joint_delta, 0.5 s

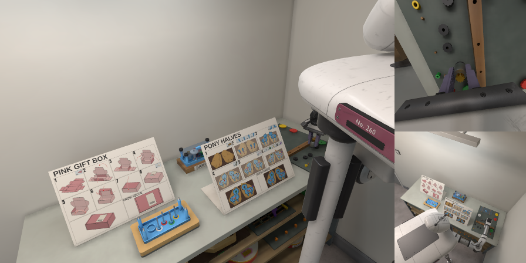R joints 67 88 -93 97 -93 87 -92, 743 -167 63, 0 0 -100, 85 53 0, 26. Torso joints 662. Base. Camera -270 436 730, 89 2 -46, -3 -100 -9

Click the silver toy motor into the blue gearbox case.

R532503513582502516548474 B500500500
